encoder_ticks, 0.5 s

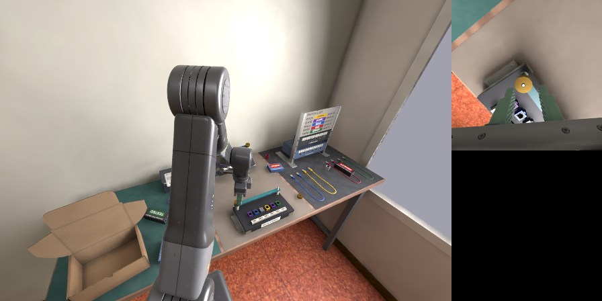R joints 35 38 99 0 44 83, 378 -305 102, 0 1 -100, 87 -49 0, 35. Torso joints 524. Base. Camera -88 -36 731, 75 -33 -57, -40 -92 0
2451,2479,3170,2052,2544,2996,35,524,0,0,2048

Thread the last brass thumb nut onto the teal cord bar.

2548,2515,3063,2044,2616,2457,38,524,0,0,2048
